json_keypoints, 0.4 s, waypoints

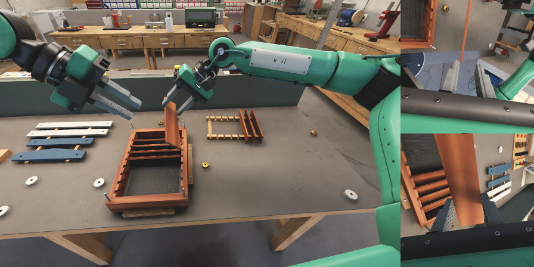R 582 -7 257, 1 70 -71, -1 71 70, 45. L 458 81 342, 0 -71 -70, 0 -70 71, 26. Base. Head -10 42. Camera 137 -14 542, 73 -13 -67, -17 -98 0
{"right": {"points": [580.3, -91.1, 342.4, 581.9, -30.1, 234.2, 581.5, 16.1, 279.6]}, "left": {"points": [458.6, 166.0, 426.8, 458.5, 64.5, 358.7, 458.5, 97.0, 325.9]}, "base": [0.0, 0.0, 0.000], "head": [-0.174, 0.734]}

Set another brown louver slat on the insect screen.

{"right": {"points": [581.6, -91.5, 341.8, 583.1, -27.2, 236.8, 582.8, 12.2, 275.4]}, "left": {"points": [467.7, 102.4, 344.2, 468.9, 0.8, 276.3, 468.8, 33.2, 243.4]}, "base": [0.0, 0.1, 0.000]}
